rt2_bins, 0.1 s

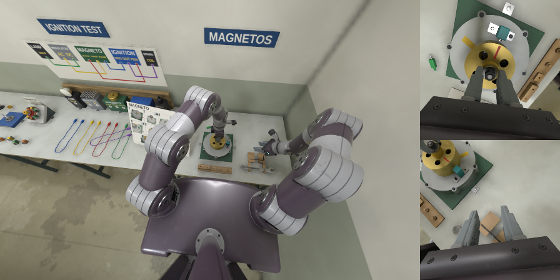R 425 -240 935, 39 47 -79, 76 -65 -1, 41. L 468 8 918, -1 0 -100, -98 -18 1, 27. Base. Camera 9 6 1687, 49 6 -87, 11 -99 0

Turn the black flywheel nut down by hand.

0 128 128 128 128 128 128 145 128 128 128 128 128 135 255 128 128 128
